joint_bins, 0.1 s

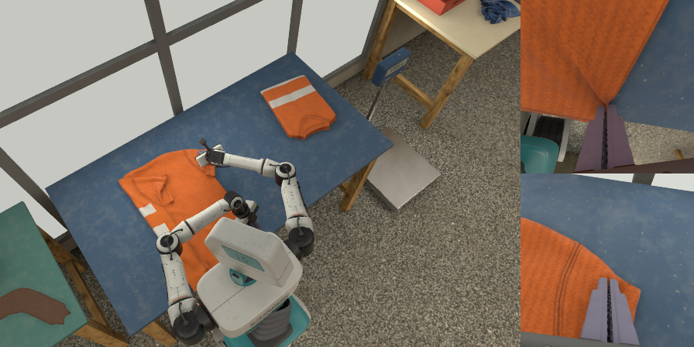R joints 80 33 -87 69 -128 53 50, 743 -237 22, 67 -2 -74, -3 -100 0, 2. L joints 82 -15 -91 77 -73 77 114, 246 -210 18, -42 -21 -88, 44 -90 0, 2. Torso joints 271. Base. Camera -229 217 1684, 37 -32 -87, -62 -79 3

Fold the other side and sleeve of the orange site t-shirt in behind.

129 129 128 129 129 129 127 0 129 129 128 131 128 128 128 3 128 128 128 128
